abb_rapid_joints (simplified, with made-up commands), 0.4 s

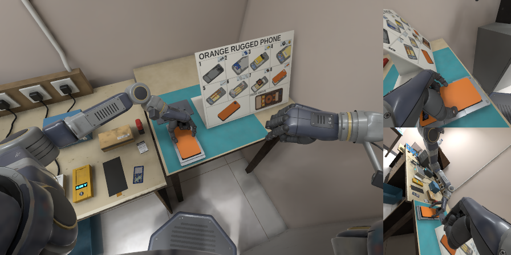R joints 92 69 -80 120 124 -67 -64, 349 -172 223, 23 40 -89, 11 90 43, 0, tips 21 44 80, 17 48 124, 6 43 74, -10 40 66, -22 39 60. L joints 48 61 -92 85 100 -62 -27, 434 69 38, -37 -21 -91, -47 88 -1, 38, tips 16 -11 124, 16 -82 125, 6 -45 63, -10 -43 56, -22 -42 50. Torso joints 554. Base. Head 6 56. Camera 103 7 603, 55 6 -83, 11 -99 0
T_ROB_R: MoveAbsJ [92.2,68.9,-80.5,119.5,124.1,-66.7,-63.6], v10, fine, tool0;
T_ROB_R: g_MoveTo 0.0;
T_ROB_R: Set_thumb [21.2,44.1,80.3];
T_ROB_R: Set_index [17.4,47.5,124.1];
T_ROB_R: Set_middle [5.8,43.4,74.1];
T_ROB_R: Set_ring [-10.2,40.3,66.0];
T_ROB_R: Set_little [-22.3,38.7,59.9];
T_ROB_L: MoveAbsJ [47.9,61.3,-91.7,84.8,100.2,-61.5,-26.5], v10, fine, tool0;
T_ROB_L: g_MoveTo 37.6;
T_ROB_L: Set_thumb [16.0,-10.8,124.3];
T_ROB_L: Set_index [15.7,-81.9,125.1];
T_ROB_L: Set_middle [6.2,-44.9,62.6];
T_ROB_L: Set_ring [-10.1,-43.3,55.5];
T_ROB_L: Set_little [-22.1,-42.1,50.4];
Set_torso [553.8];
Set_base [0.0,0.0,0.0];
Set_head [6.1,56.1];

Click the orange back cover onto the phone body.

T_ROB_R: MoveAbsJ [91.8,69.0,-80.4,119.2,124.1,-66.6,-63.5], v10, fine, tool0;
T_ROB_R: Set_thumb [21.2,43.9,80.7];
T_ROB_R: Set_index [17.4,47.6,124.1];
T_ROB_R: Set_middle [5.8,42.9,74.6];
T_ROB_R: Set_little [-22.3,38.7,59.8];
T_ROB_L: MoveAbsJ [47.1,60.0,-92.1,82.4,100.0,-61.7,-29.1], v30, fine, tool0;
T_ROB_L: g_MoveTo 22.9;
T_ROB_L: Set_thumb [15.4,-20.4,123.6];
T_ROB_L: Set_index [15.9,-72.7,124.3];
T_ROB_L: Set_middle [6.2,-44.4,62.8];
T_ROB_L: Set_ring [-10.5,-42.7,55.7];
T_ROB_L: Set_little [-21.7,-42.1,50.3];
Set_head [5.9,56.0];
